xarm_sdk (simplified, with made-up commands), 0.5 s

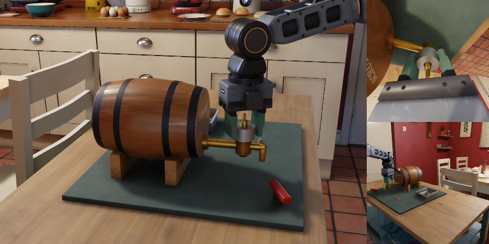R 547 250 114, 0 1 -100, -91 -42 0, 45. Camera 531 1060 438, 16 -92 -36, -99 -17 -1
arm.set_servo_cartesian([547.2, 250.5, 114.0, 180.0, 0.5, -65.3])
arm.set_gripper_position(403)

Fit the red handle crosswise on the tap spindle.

arm.set_servo_cartesian([547.2, 250.5, 113.9, 180.0, 0.5, -65.7])
arm.set_gripper_position(539)
